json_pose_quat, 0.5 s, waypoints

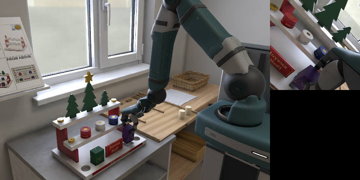R 101 -437 905, -1 -8 -100, 8 -99 8, 18, tips 16 23 124, 15 67 125, 6 45 63. Base. Camera 763 224 1439, -68 -65 -35, -70 72 3
{"arm": {"position": [0.101, -0.437, 0.905], "rotation": [0.042, 0.998, 0.040, -0.007], "gripper": 0.018, "thumb": [0.016, 0.023, 0.124], "index": [0.015, 0.067, 0.125], "middle": [0.006, 0.045, 0.063]}, "base": [0.000, 0.000, 0.000]}

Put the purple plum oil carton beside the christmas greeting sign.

{"arm": {"position": [0.099, -0.438, 0.894], "rotation": [0.045, 0.998, 0.040, -0.009], "gripper": 0.004, "thumb": [0.016, 0.036, 0.121], "index": [0.017, 0.054, 0.122]}}
